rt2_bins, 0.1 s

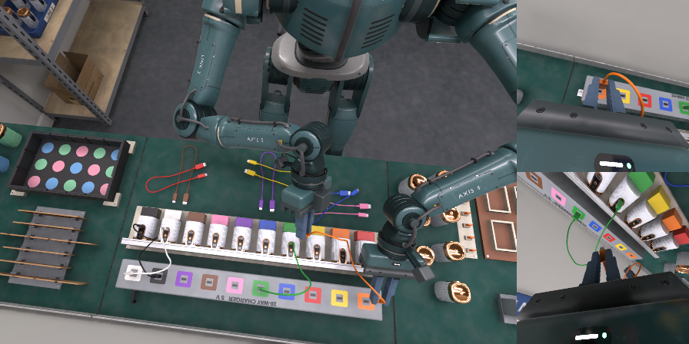R 520 -40 212, 67 7 -74, -61 61 -50, 11. L 638 140 154, 78 -1 -63, -1 -100 0, 15. Base. Camera 616 -124 825, -34 -4 -94, -10 99 -1

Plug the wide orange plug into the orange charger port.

0 128 128 120 149 133 100 255 129 128 120 128 128 128 254 128 128 128
